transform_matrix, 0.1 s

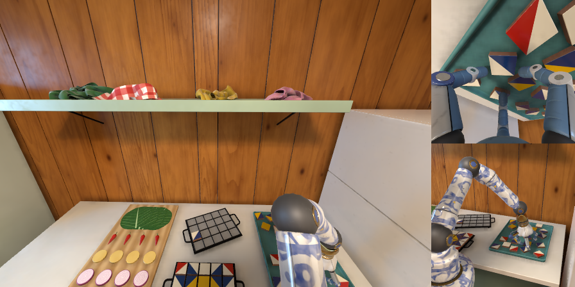R 476 -272 33, 16 -19 -97, 94 34 9, 59, tips 0 -38 140, 32 19 140, -32 19 140. Base. Camera 33 155 768, 93 3 -35, 4 -100 0
matrix: -0.309 0.938 0.158 0.476 0.922 0.337 -0.193 -0.272 -0.235 0.086 -0.968 0.033; gripper: 0.059; thumb: 0.000 -0.038 0.140; index: 0.032 0.019 0.140; middle: -0.032 0.019 0.140
base: 0.000 0.000 0.000

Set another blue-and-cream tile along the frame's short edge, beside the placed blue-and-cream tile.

matrix: -0.310 0.938 0.158 0.475 0.922 0.337 -0.193 -0.271 -0.234 0.086 -0.968 0.024; gripper: 0.060; index: 0.033 0.019 0.140; middle: -0.032 0.019 0.139
